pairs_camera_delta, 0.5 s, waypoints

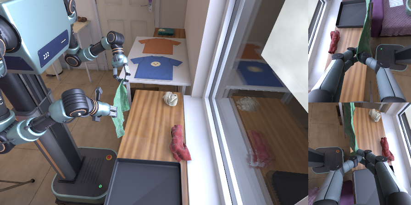R -184 47 763, 25 20 95, 97 -6 -25, 0, tips 0 -1 143, 12 1 146, -12 4 147. L -167 -109 941, 16 99 5, -98 15 13, 0, tips 0 4 145, 12 -2 147, -12 -3 147. Base. Camera 846, 1 -75 -66

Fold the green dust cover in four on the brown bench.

R: position x=-28 y=+27 z=+27 rotation rx=-0.9 ry=-2.1 rz=+1.3 thumb thumb_x=+0 thumb_y=+25 thumb_z=-17 index index_x=+0 index_y=-23 index_z=-14 middle middle_x=+0 middle_y=-25 middle_z=-15 | L: position x=-28 y=+28 z=+27 rotation rx=+0.8 ry=-1.0 rz=+2.1 thumb thumb_x=+0 thumb_y=-25 thumb_z=-16 index index_x=+0 index_y=+22 index_z=-12 middle middle_x=+0 middle_y=+22 middle_z=-12 | base forward=+0 left=+0 turn_left=+0.0
